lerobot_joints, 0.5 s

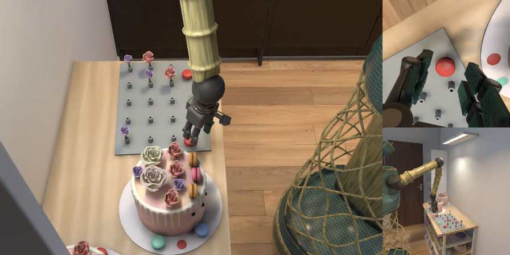R joints 124 27 4 125 71 27 -14, 540 -354 92, 4 -15 -99, 98 22 0, 49. Torso joints 802. Camera 1009 277 1169, -34 -49 -80, -82 58 0
{"j1.pos": 123.9, "j2.pos": 26.8, "j3.pos": 3.7, "j4.pos": 125.4, "j5.pos": 70.8, "j6.pos": 26.8, "j7.pos": -14.3, "grip.pos": 44, "t1.pos": 802.0}

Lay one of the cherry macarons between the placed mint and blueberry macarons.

{"j1.pos": 118.4, "j2.pos": 29.0, "j3.pos": 5.3, "j4.pos": 122.2, "j5.pos": 64.4, "j6.pos": 27.8, "j7.pos": -10.3, "grip.pos": 44, "t1.pos": 802.2}
